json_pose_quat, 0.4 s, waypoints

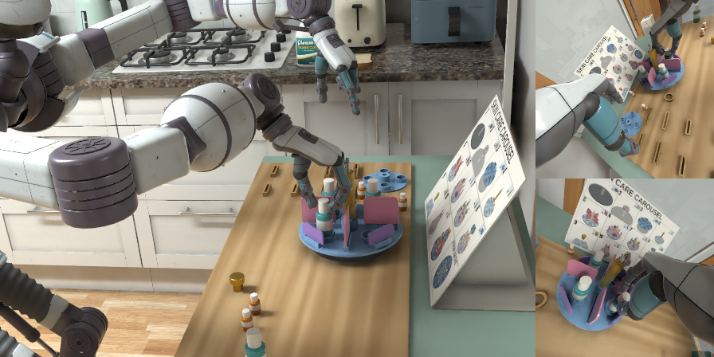R 798 -36 129, 4 -2 -100, 98 -18 4, 22, tips 21 35 153, 33 78 155, 9 79 155. L 807 307 217, 1 1 -100, -70 71 0, 67, tips 21 1 153, 21 -119 154, 9 -54 93. Base. Camera 963 -1377 821, -18 89 -42, 98 16 -8
{"right": {"position": [0.798, -0.036, 0.129], "rotation": [0.019, 0.769, 0.639, 0.010], "gripper": 0.022, "thumb": [0.021, 0.035, 0.153], "index": [0.033, 0.078, 0.155], "middle": [0.009, 0.079, 0.155]}, "left": {"position": [0.807, 0.307, 0.217], "rotation": [0.006, -0.381, 0.925, 0.000], "gripper": 0.067, "thumb": [0.021, 0.001, 0.153], "index": [0.021, -0.119, 0.154], "middle": [0.009, -0.054, 0.093]}, "base": [0.000, 0.000, 0.000]}

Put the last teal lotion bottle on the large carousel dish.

{"right": {"position": [0.798, -0.039, 0.139], "gripper": 0.027, "thumb": [0.021, 0.034, 0.153], "index": [0.033, 0.082, 0.155], "middle": [0.009, 0.082, 0.155]}, "left": {"position": [0.808, 0.307, 0.220], "rotation": [0.002, -0.381, 0.925, 0.003], "gripper": 0.066, "thumb": [0.022, 0.001, 0.153], "index": [0.021, -0.116, 0.155]}}
